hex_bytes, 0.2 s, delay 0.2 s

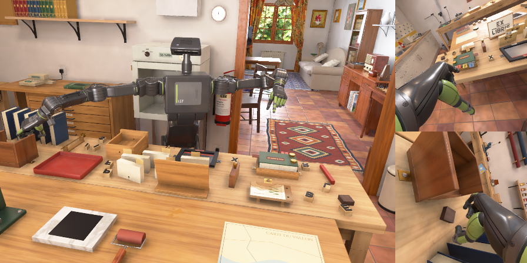R -812 582 1353, -23 92 32, -87 -4 -49, 30, tips 16 16 107, 16 79 107, 6 43 74, -10 40 66, -22 39 60. L 410 438 1508, -27 95 -16, -5 15 99, 72, tips 15 12 123, 16 -105 124, 6 -43 74, -10 -40 66, -21 -39 60. Base. Camera 643, 1 36 93, 100 -3 0

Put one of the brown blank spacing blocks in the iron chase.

8508378EA800800800AFC800800800800800800800800800800800800800800800800800800800800800412800800800800800800800800800800800800800800800800800800
